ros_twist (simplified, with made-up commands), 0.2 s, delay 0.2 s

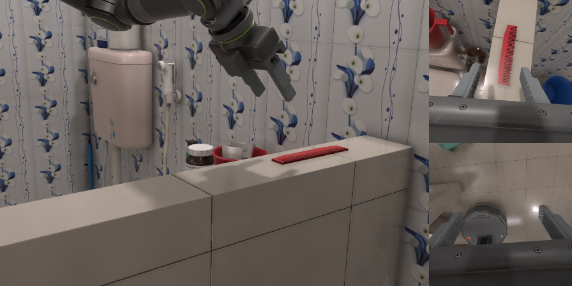R 641 -234 1099, 0 0 -100, 0 -100 0, 110. L 409 702 1123, -5 66 -75, 100 9 2, 58. Camera 1009 156 1244, -79 56 -26, 58 82 1

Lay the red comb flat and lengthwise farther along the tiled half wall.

right_twist: {linear: {x: 0.000, y: 0.000, z: 0.000}, angular: {x: 0.00, y: 0.00, z: 0.00}}
right_gripper: {position: 0.110}
left_twist: {linear: {x: 0.007, y: 0.008, z: -0.002}, angular: {x: 0.04, y: 0.05, z: -0.07}}
left_gripper: {position: 0.058}
